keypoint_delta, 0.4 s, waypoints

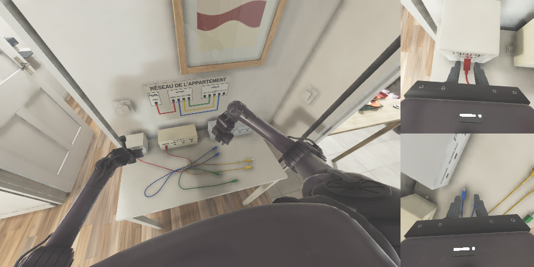R 120 642 457, 2 98 21, 74 13 -66, 30. L -375 694 404, -14 82 56, 97 0 24, 30. Base. Head -18 51. Camera 740, 0 78 63, 100 0 0

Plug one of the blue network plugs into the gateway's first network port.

R501495483495496507503497517 L508453453494503498495503494 B500500500
